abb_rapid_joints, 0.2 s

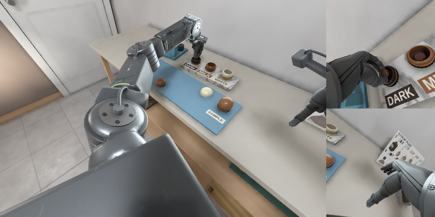R joints 138 5 -113 101 -83 67 -88, 468 74 206, 0 0 -100, 100 0 0, 81, tips 13 -10 103, 18 89 104, 3 90 105, -11 90 102, -24 88 86. L joints 74 64 -59 51 69 -61 9, 595 607 68, 0 0 -100, -92 -39 0, 19, tips 13 -23 104, 20 -56 105, 5 -55 105, -8 -35 51, -18 -34 46. Torso joints 580. Base. Camera 90 70 445, 30 56 -77, 88 -47 0
T_ROB_R: MoveAbsJ [137.6,5.2,-112.5,100.6,-82.9,67.1,-88.1], vmax, fine, tool0;
T_ROB_R: g_MoveTo 80.6;
T_ROB_R: Set_thumb [12.5,-10.4,103.3];
T_ROB_R: Set_index [17.8,89.0,104.3];
T_ROB_R: Set_middle [3.3,89.6,105.3];
T_ROB_R: Set_ring [-10.6,89.9,102.2];
T_ROB_R: Set_little [-23.7,87.8,85.8];
T_ROB_L: MoveAbsJ [74.4,63.7,-59.3,51.3,68.8,-61.4,8.8], vmax, fine, tool0;
T_ROB_L: g_MoveTo 19.2;
T_ROB_L: Set_thumb [12.8,-23.4,104.0];
T_ROB_L: Set_index [19.6,-55.5,105.3];
T_ROB_L: Set_middle [4.9,-55.0,104.5];
T_ROB_L: Set_ring [-8.2,-34.5,51.0];
T_ROB_L: Set_little [-18.3,-33.9,46.2];
Set_torso [580.0];
Set_base [0.0,0.0,0.0];

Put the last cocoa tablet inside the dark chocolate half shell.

T_ROB_L: MoveAbsJ [74.2,63.7,-59.3,51.4,68.8,-61.3,8.9], vmax, fine, tool0;
T_ROB_L: g_MoveTo 17.9;
T_ROB_L: Set_thumb [12.8,-23.4,104.1];
T_ROB_L: Set_ring [-8.2,-34.6,50.9];
T_ROB_L: Set_little [-18.0,-33.5,46.7];
Set_base [-0.1,0.0,0.0];
